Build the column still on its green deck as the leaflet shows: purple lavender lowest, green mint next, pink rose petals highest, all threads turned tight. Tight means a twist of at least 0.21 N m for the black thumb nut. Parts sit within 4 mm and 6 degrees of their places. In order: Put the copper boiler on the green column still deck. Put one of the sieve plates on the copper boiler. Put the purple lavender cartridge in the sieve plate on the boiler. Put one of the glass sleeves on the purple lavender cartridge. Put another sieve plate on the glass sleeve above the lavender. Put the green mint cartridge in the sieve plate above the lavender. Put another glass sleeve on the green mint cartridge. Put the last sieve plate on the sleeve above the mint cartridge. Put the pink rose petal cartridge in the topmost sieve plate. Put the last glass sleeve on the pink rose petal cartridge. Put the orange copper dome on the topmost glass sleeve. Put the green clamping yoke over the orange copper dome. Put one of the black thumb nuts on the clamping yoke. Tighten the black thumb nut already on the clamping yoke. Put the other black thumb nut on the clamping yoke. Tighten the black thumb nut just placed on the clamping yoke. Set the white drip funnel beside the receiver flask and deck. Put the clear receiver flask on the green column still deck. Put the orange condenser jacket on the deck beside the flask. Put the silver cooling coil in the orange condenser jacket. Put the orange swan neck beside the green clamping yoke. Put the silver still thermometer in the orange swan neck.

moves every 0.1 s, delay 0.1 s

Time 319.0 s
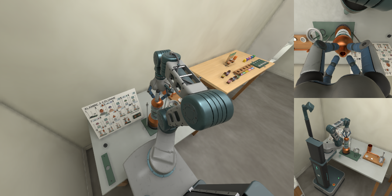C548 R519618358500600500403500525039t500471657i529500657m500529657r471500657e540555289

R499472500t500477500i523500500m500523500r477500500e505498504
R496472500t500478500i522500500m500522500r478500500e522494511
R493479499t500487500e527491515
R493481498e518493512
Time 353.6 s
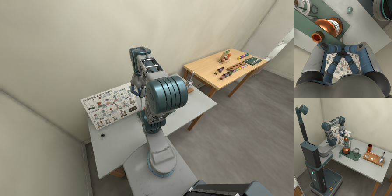C548 R490619367500600500404500471021t500480655i520500656m500520656r480500656e514551299

R500499500500555500500
R500499500500555500500
R500499500500555500500
R500499500500555500500
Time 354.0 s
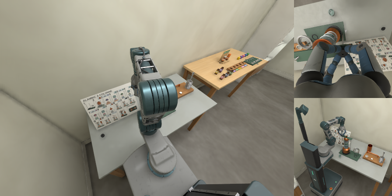C548 R490619367500600500414499550021t500480655i520500656m500520656r480500656e507551297

R500499500500555500500
R500499500500555500500
R500499499500555500500
R500499499500555500500
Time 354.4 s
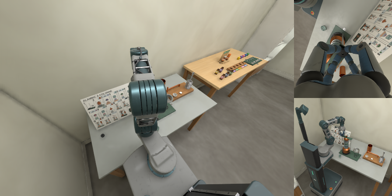C548 R490619367500600501478499598021t500480655i520500656m500520656r480500656e501550295

R500499499500555500500
R500499499500555500500
R500499499500555500500
R500499499500555500500
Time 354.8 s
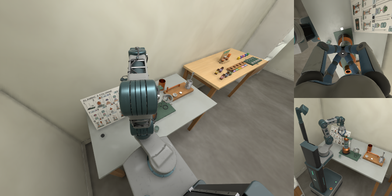C548 R490619367500600501557499582021t500480655i520500656m500520656r480500656e495550295

R500499499500555500500
R500499499500555501500
R500499499500555501500
R500499499500554500500
